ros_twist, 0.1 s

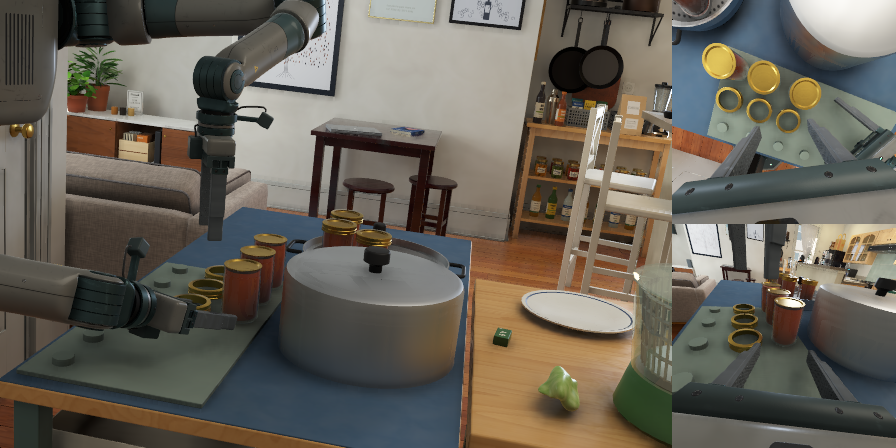R 580 83 42, -5 94 -34, 100 5 0, 86. L 501 168 162, 0 1 -100, 79 -62 0, 86. Base. Camera 1390 -833 535, -51 82 -25, 83 55 10

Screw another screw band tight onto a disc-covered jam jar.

right_twist: {linear: {x: 0.000, y: 0.000, z: 0.000}, angular: {x: 0.00, y: 0.00, z: 0.00}}
right_gripper: {position: 0.086}
left_twist: {linear: {x: -0.013, y: -0.033, z: -0.202}, angular: {x: 0.00, y: -0.02, z: 0.44}}
left_gripper: {position: 0.086}
cmd_vel: {linear: {x: 0.000, y: 0.000}, angular: {z: 0.00}}
